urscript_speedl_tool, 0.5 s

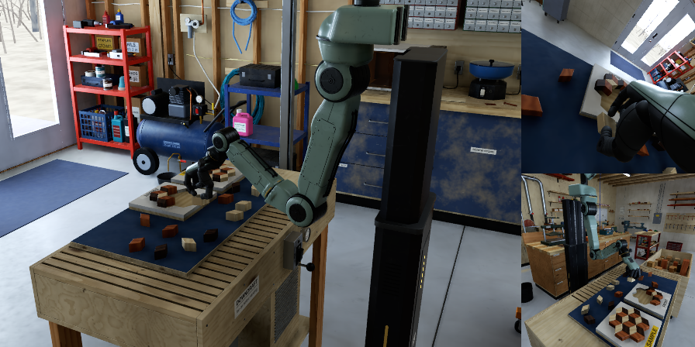R -207 736 1699, 1 100 -1, -73 2 68, 13, tips 22 34 129, 23 78 131, 8 54 76, -13 51 67. Base. Camera 827, 0 36 93, 100 0 0

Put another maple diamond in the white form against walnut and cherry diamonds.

speedl(in_tool([-0.046, 0.214, -0.003, 0.02, 0.02, -0.94]), a=5)
rq_move(255)
set_thumb([0.000, 0.000, 0.000])
set_index([0.000, 0.000, 0.000])
set_middle([0.000, 0.000, 0.000])
set_ring([0.000, 0.000, 0.000])
set_base([0.000, 0.000, 0.000])
